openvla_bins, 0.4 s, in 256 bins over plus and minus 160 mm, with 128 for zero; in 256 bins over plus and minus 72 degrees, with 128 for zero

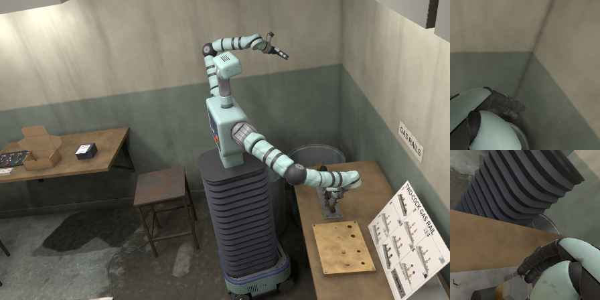R 532 253 1779, 15 83 54, -61 -35 71, 36, tips 13 15 105, 18 63 105, 3 63 105. L 351 -535 2049, 83 54 -10, -25 21 -94, 81, tips 13 10 103, 18 -89 104, 3 -89 105. Base. Camera 1287, -16 -83 -53

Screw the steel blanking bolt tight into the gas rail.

127 128 128 115 58 84 114 128 128 128 128 128 128 128 128 128 128 128 128 128 128 128 255 128 128 128 128 128 128 128 128 128 128 128 128
